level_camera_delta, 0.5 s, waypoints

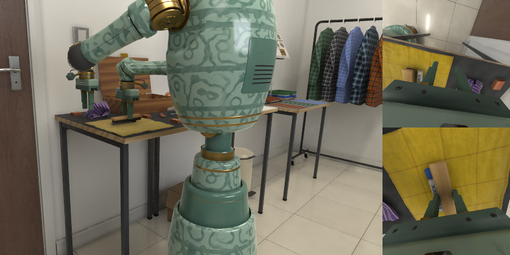R -275 253 1306, 0 100 -1, 75 0 -66, 31. L -440 214 1280, 0 100 0, -75 0 66, 40. Base. Camera 1094, 1 22 98, 100 -4 0

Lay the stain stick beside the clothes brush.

R500510500500500500497 B500500500
